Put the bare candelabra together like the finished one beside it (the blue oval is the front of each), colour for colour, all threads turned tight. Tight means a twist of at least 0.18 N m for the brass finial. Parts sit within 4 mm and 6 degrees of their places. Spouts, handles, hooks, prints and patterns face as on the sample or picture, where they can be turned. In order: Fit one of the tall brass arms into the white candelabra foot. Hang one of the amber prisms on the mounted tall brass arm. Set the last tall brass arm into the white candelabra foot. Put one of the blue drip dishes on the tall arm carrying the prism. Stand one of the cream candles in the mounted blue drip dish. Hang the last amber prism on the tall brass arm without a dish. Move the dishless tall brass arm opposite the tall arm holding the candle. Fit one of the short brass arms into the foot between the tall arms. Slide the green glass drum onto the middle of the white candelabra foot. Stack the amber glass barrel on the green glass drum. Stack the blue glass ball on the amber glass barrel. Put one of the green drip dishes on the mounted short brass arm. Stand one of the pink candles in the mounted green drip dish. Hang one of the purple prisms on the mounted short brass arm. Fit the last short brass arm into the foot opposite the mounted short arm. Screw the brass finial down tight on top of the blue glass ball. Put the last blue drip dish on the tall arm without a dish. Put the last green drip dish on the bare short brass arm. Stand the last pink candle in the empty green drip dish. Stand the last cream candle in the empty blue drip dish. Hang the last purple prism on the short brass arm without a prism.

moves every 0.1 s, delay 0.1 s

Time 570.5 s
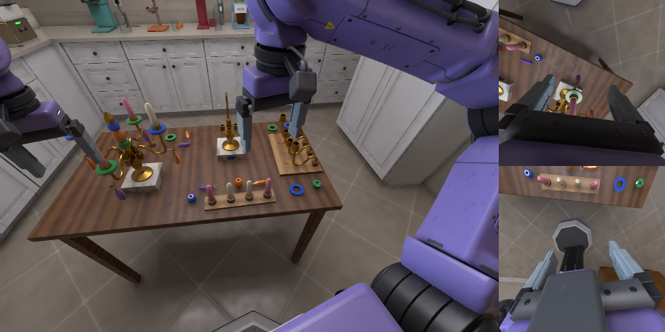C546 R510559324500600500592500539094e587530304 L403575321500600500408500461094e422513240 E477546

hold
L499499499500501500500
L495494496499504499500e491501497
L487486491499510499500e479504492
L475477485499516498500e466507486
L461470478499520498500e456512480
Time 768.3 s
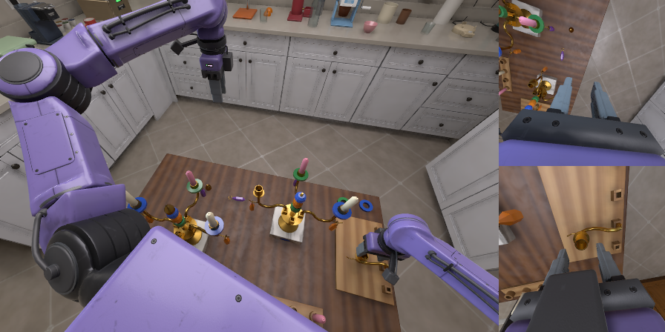C554 R597670283506600499597494476051e627592210 L477588378500600500512500599036e414547324 E529554

R501509501499500500500
R501519502
R502526501
R502527501
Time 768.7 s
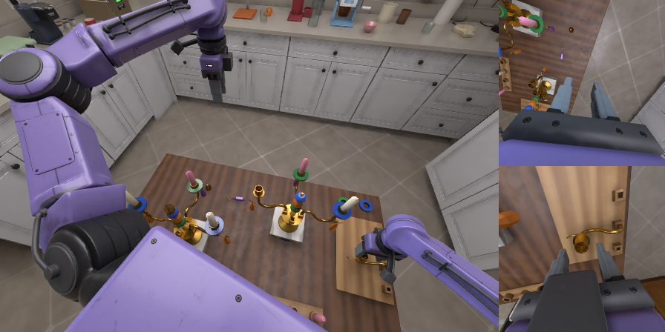C554 R598674283506600498597493476051e627592211 L477588378500600500512500599036e414547324 E529554

R502524499
R501519499
R500511500
hold
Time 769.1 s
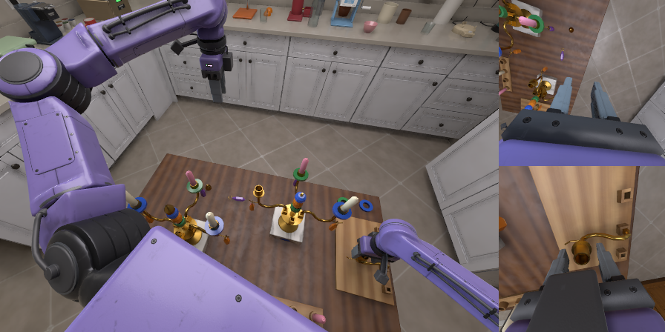C554 R598681283506600498597493476051e626595213 L477588378500600500512500599036e414547324 E529554

R500502500
hold
R500500499500500500460
R500500499500500500460
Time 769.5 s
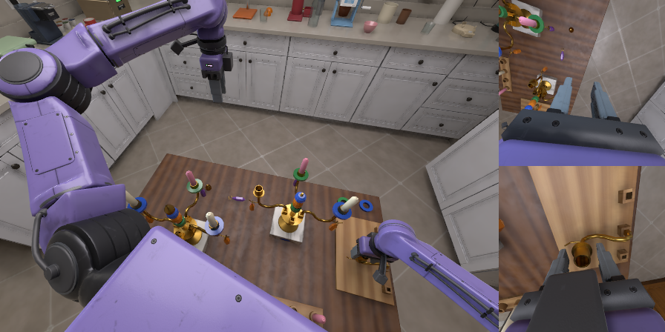C554 R598682283506600498597493476051e626596213 L477588378500600500512500599036e414547324 E529554

R500500500500500500460
R500500500500500500490
R500500500500500500490
R500500500500500500490
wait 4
R499487500e501498496
R498474500500499500500e503493494
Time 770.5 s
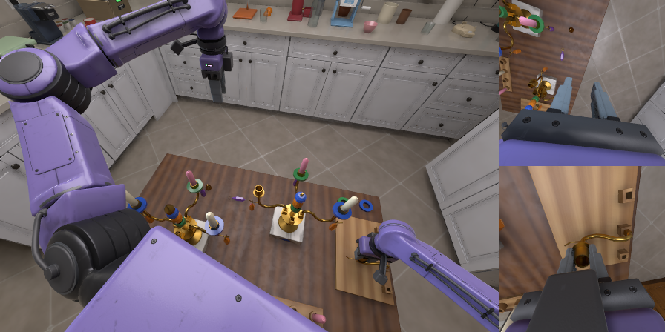C554 R598682283506600498597494476027e626596213 L477588378500600500512500599036e414547324 E529554

R493459501500495500500e504488494
R485452500500489501500e504486496
R470450499500478501500
R455454498500469501500
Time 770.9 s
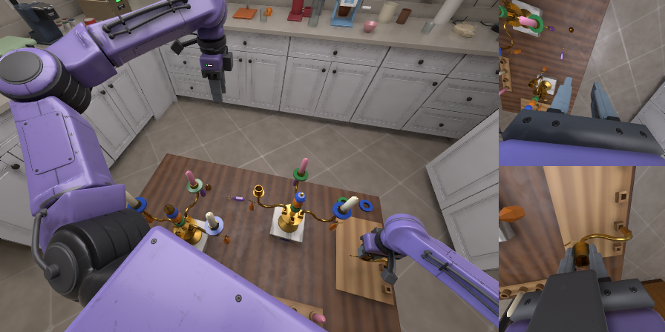C554 R595669283506600499598494484027e627593211 L476588378499600500512500599036e414547324 E529554

R444460497500463501500
R438465496500461501500e498499525
R435468496499461502500e495502533
R434470496499461502500
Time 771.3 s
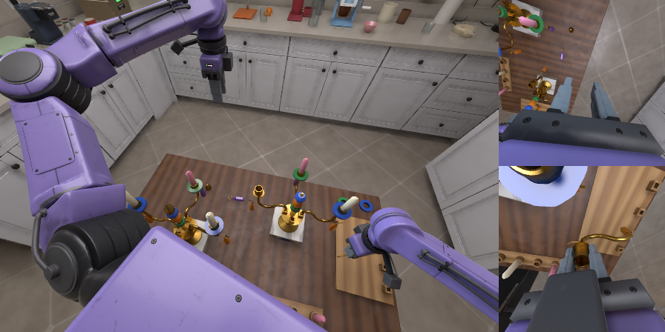C554 R577656282504600501597495525027e627590216 L476588378499600500512500599036e414547324 E529554

R435473496499461502500
R435475497499461502500e484500551
R436477498499461501500e479502554
R438478500499461501500e474502555
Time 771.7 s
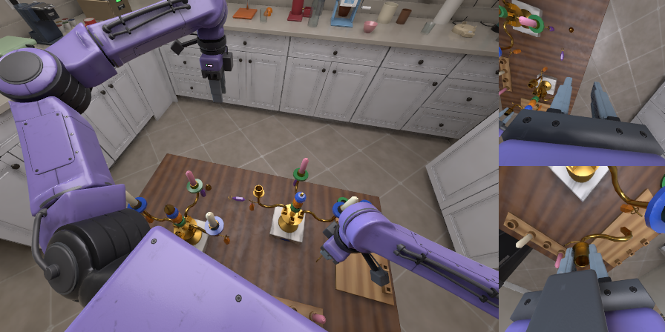C554 R554647281502600501575498566027e624590231 L477588378499600500512500599036e414547324 E529554

R442482504499462501500
R449486508499465501500
R464494513500471501500
R478500516500478501500e481510520
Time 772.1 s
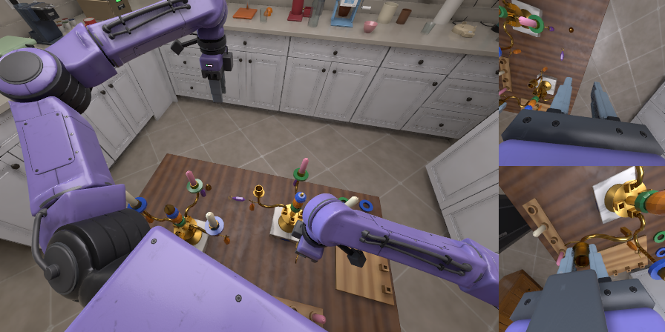C554 R535641282501600500540500592027e614590249 L477588378499600500512500599036e414547324 E529554

R491503512500487501500e490511508
Re495506503
R500501502
hold
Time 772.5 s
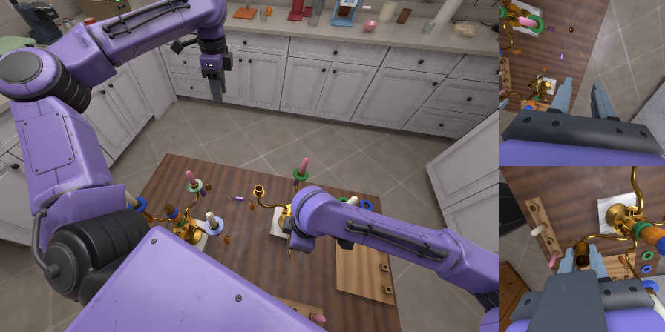C554 R531641286500600500525500597027e609593254 L476588378500600500512500599036e414547324 E529554

hold
hold
R500500500
R500503500
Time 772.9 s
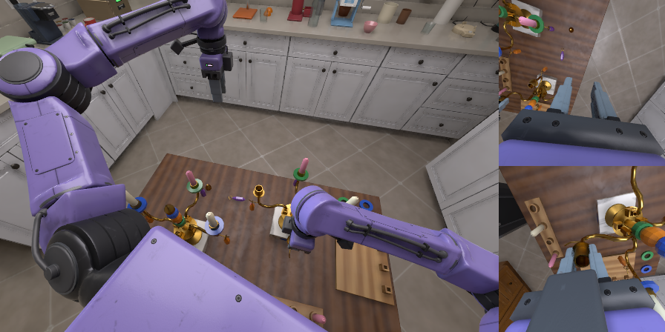C554 R531642286500600500525500597027e609593254 L477588378500600500512500599036e414547324 E529554

R500505500501500499500
R499506500
R499506500
R500507500
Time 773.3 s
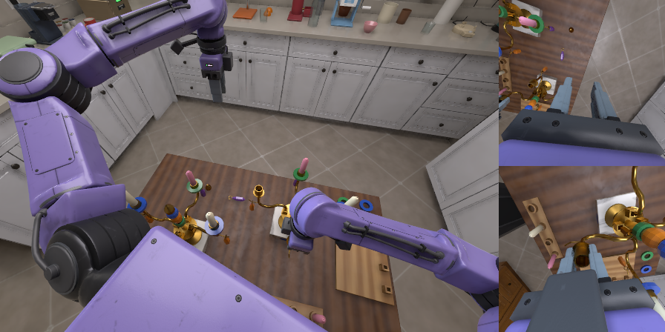C554 R531643286501600500525499597027e609593254 L477588378500600500512500599036e414547324 E529554

R500507500
R501507500
R500507499
R500506500
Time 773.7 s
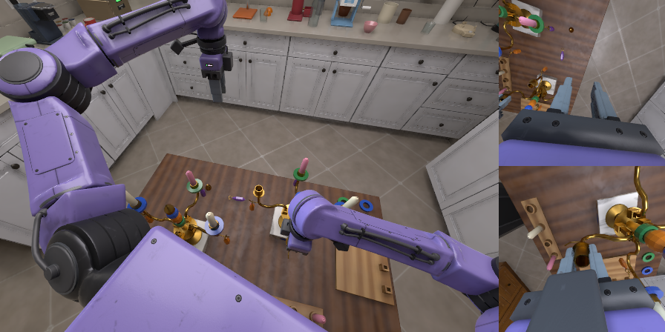C554 R531646286501600500525500597027e608595254 L477588378500600500512500599036e414547324 E529554

R500499500
hold
hold
hold
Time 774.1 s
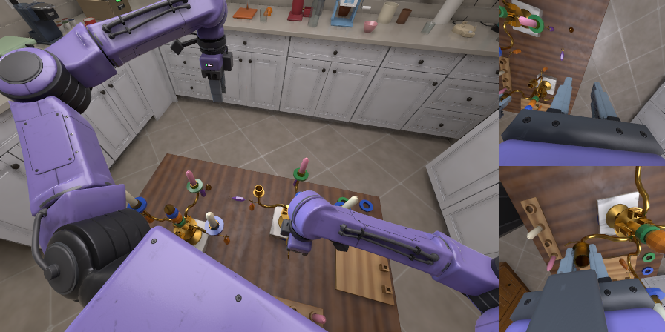C554 R531646286501600500525500597027e608595254 L477588378500600500512500599036e414547324 E529554

hold
hold
R500496500
R500494500
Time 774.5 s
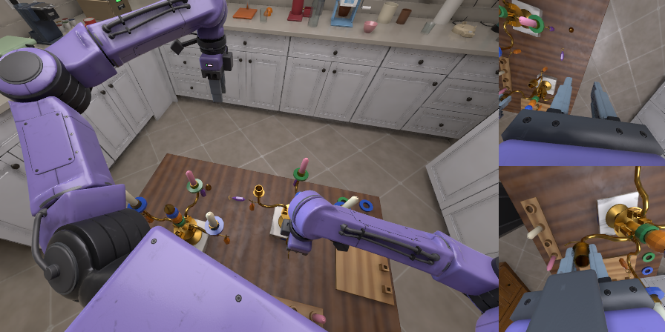C554 R531646286501600500525499597027e608595254 L477588378500600500512500599036e414547324 E529554

R500494500
hold
hold
hold
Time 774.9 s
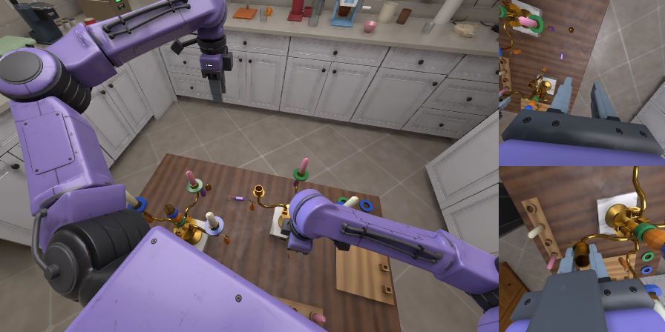C554 R531645286501600500525499597027e609594254 L477588378500600500512500599036e414547324 E529554

hold
R500502500
R500504500
R501506499
R501506499
R501507499
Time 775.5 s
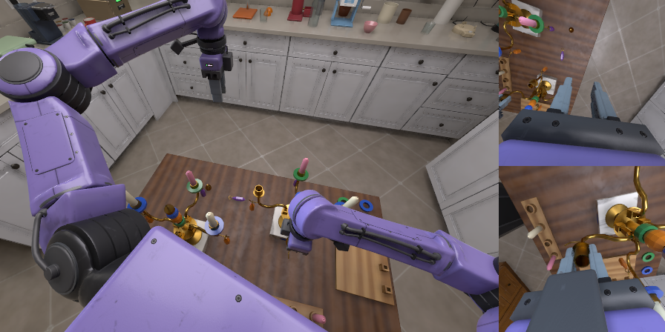C554 R531646286501600500525499597027e609594254 L477588378500600500512500599036e414547324 E529554

R500507500
R500507500
R500506500500500500500e499508497
R500506500
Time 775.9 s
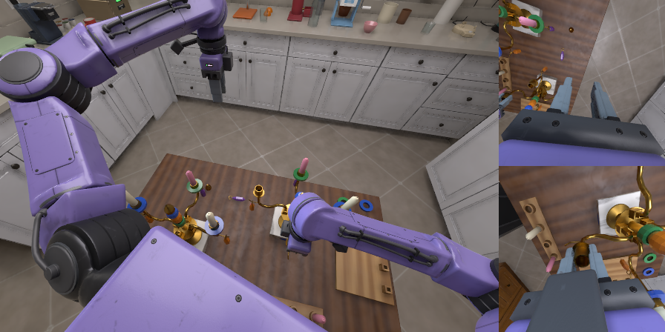C554 R531648286501600500525500597027e609596253 L477588378500600500512500599036e414547324 E529554

R500506500
R500507500
R500506500
R500504500
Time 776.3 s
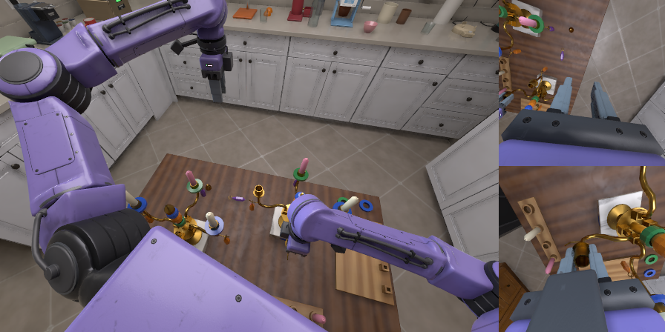C554 R531651286500600500525500597027e608598253 L477588378500600500512500599036e414547324 E529554

hold
hold
R500500500500500500514 L496503497
R500497500 L492510495500501500517
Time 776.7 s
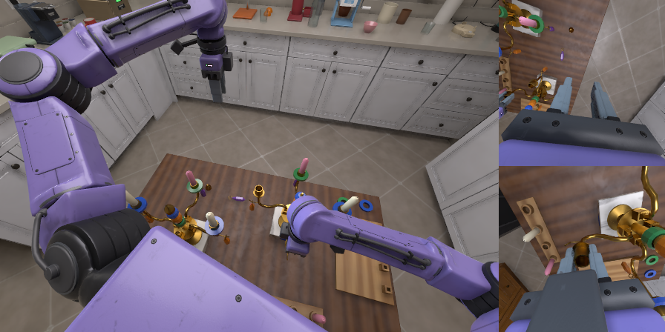C554 R532652286501600500525500597027e608599252 L477588378500600500512500599036e414547324 E529554

R500484500 L486528491500502500500
R501470500500501500500e504480506 L482547489
R506459500500505500500e508472504 L479564487500502500500
R516456501499510500500e515469496 L478574487500502500500
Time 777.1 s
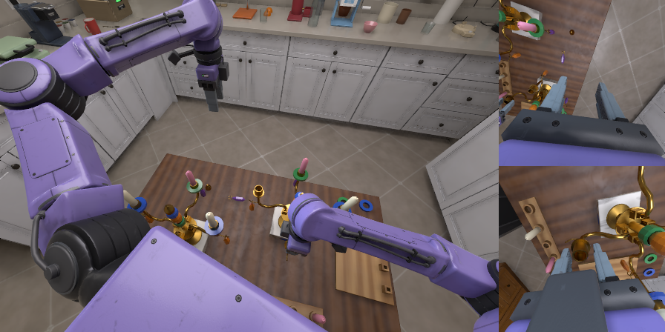C554 R531648286500600500526499597041e608596253 L473596376499600500514500599053e409551322 E529554

R535457502499518500500e525465481 L478578486500502500500
R555459503499525500500e532465465 L479579485500502500500
R570463504500530500500e537468450 L480579485500502500500
R577467504500532500500e534473443 L480579485500502500500
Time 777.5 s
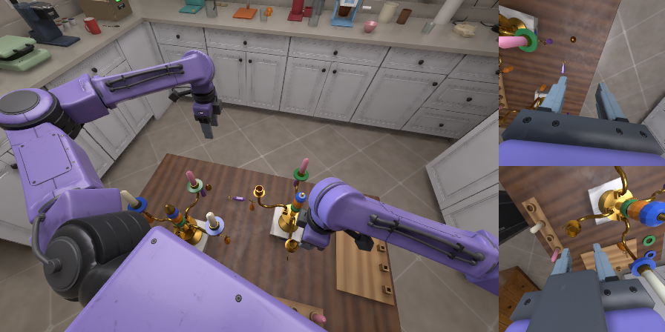C554 R542633287500600500542500591041e616585248 L466622371499600500516500599053e401562319 E529554

R580471504500532500500e527478442 L479580486500502500500
R581473504499532500500e521481443 L479580487
R582475505499531500500e516483448 L480581488500502499500
R583476505499531500500e511486454 L481580488
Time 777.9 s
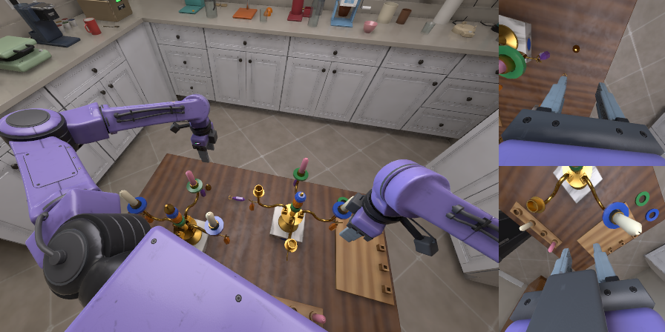C554 R567622289500600500572500569041e626576229 L458649367499600500518501598053e396570316 E529554

R584477505500531499500e507489461 L482578489501502500500
R583477505500531499500e504491469 L484573490501502500500
R584478504500531499500e502492476 L488562493
R583479504500531500500 L492547496
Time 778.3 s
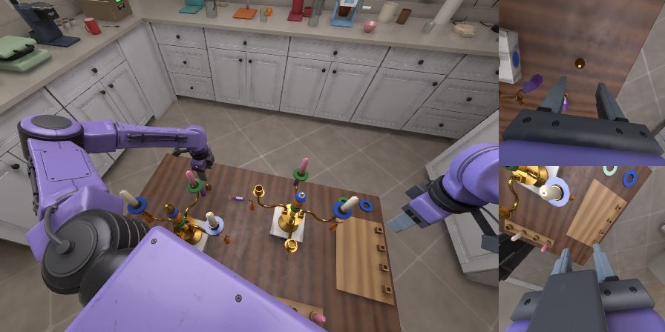C554 R595614291499600500592501539041e629572215 L452676363500600500520500598053e399574319 E529554

R581480504500529499500 L497527499
R576482504500527499500
R564486503500522499500 L500503500
R549490502500516499500
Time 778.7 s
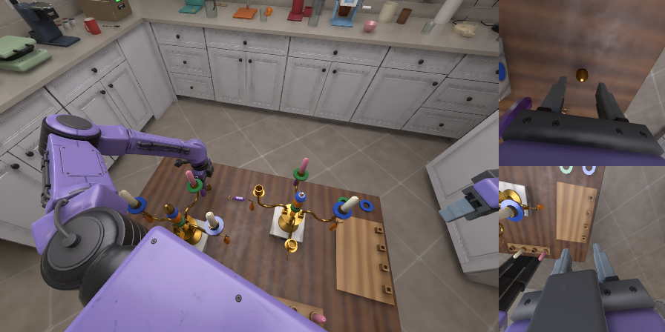C554 R622607292499600500600501506041e629569210 L450688361500600500521500598053e402577322 E529554

R530495501500509499500
L500500500
hold
hold
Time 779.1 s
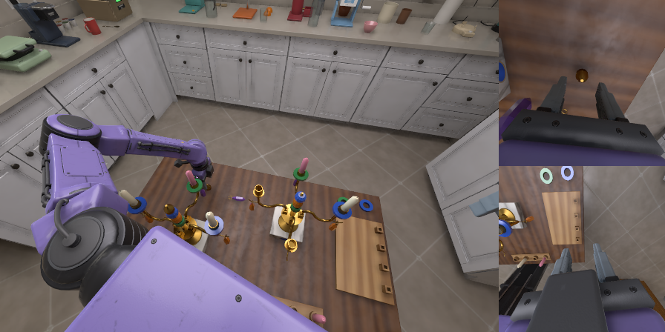C554 R635604293499600500600501491041e629568211 L450688361500600500521500598053e402577322 E529554

hold
L500510500
L499521500
L499529500
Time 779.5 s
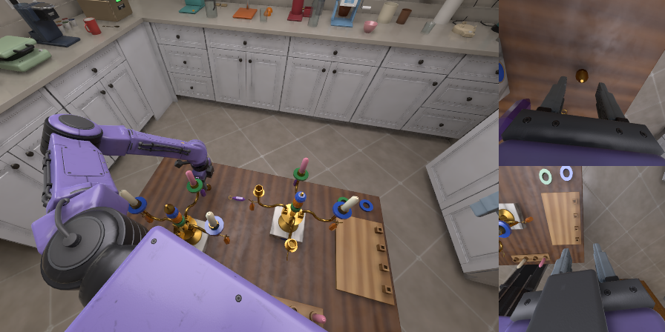C554 R635604293500600500600500491041e629568211 L450690362500600500521500598053e403577322 E529554

L500530500
L500527500
L500521500
L500513500
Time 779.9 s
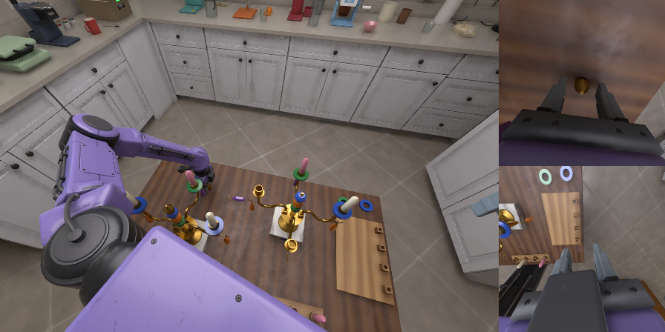C554 R635604293500600500600500491041e629568211 L450700361500600500521500598053e409580326 E529554

hold
hold
hold
L500500500500500499460
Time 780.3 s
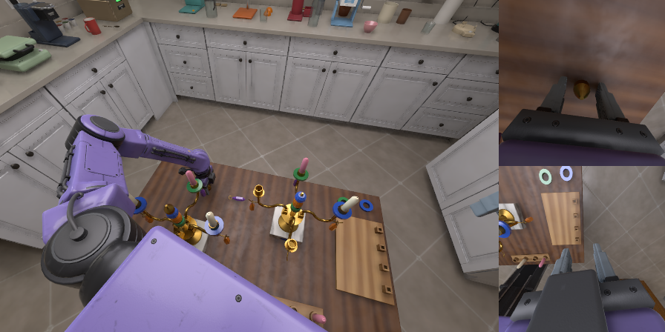C554 R635604293500600500600500491041e629568211 L450702362500600500521500598053e411582327 E529554

L500500500500500499460
L500500500500500500462
hold
hold
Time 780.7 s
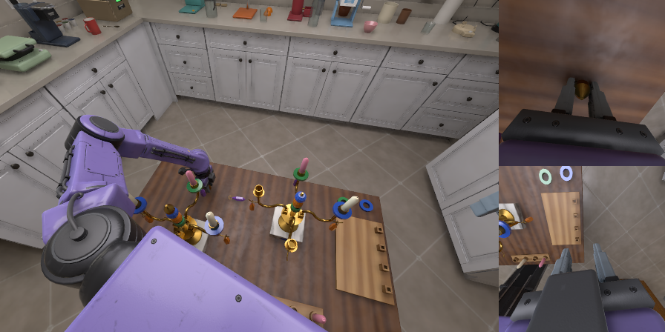C554 R635604293500600500600500491041e629568211 L450702362500600500521500598027e410582327 E529554

hold
L500488500
L501475500
L507462501500495500500e483487490
Re500503501 L516457501500489500500
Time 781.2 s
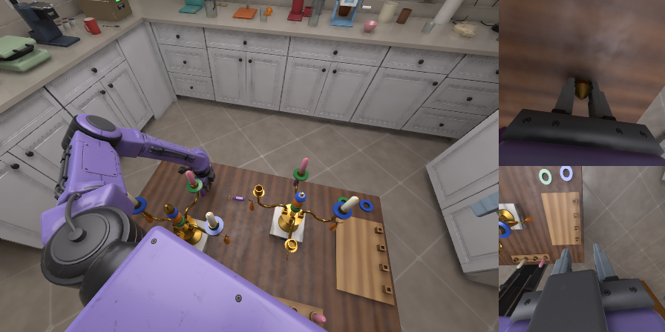C554 R635604293500600500600500491041e629568211 L450699361500600500521500598027e409580326 E529554

L532453502500482500500e497486499
L546451502500477500500
L557449501500473500500
L561450497499471500500
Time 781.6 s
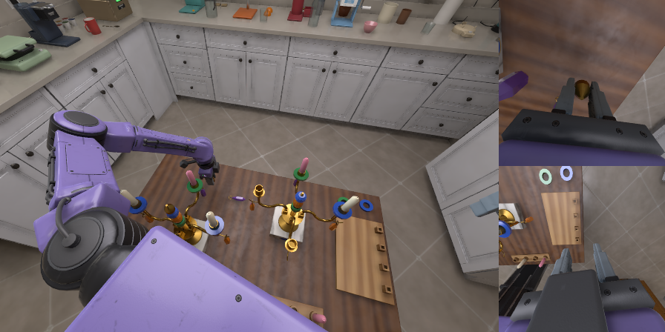C554 R635604293500600500600500491041e630568211 L459684362500600501503499600027e406576325 E529554

L563451492499471500500
L562451488500471500500e531478515
L562452484500471500500e532476513
L561453481500470500500e536476512
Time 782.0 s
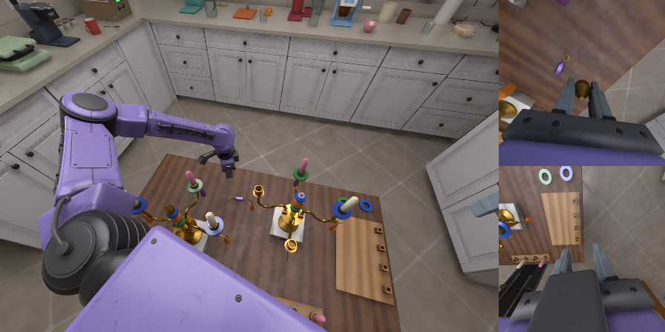C554 R635605293500600500600500491041e629568211 L480667361500600500470500595027e415568330 E529554

L561453477500470499500
L559453473500469499500
L558454469500469499500
L556455465499469500500e544467500
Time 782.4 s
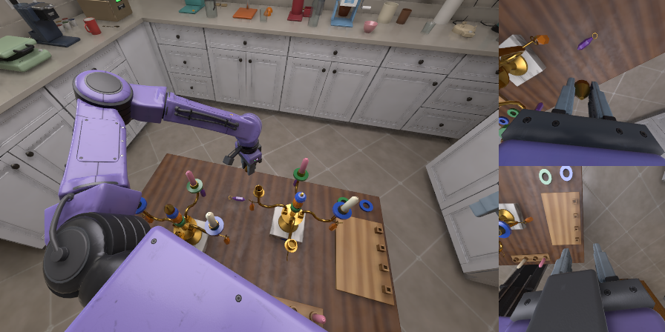C554 R635605293500600500600500491041e629568211 L501651354500600501439499579027e428559334 E529554

L554456462499469500500e544467496
L552457458499469500500e544466492
L550458454500469500500e545464487
L548461450500468500500e544464482
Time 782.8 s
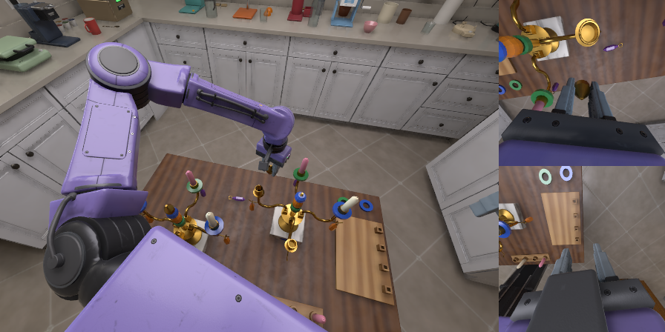C554 R635605293500600500600500491041e629568211 L520636341500600500415500552027e443547333 E529554

L543467448500469499500e542467479
L537475450500470499500e538471477
L526488460500475499500
L517500472499480500500
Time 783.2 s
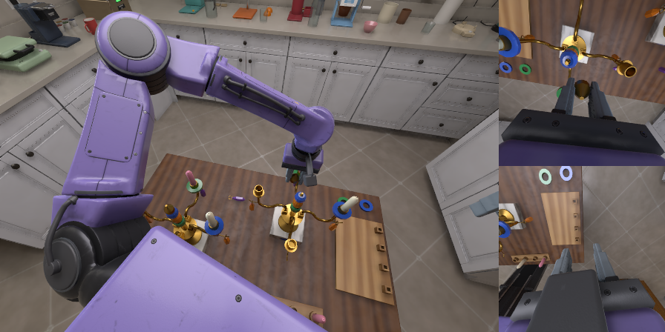C554 R635604293500600500600500491041e629568211 L535624325500600501402500518027e458535327 E529554

L508505485499488500500
L503504494
hold
hold
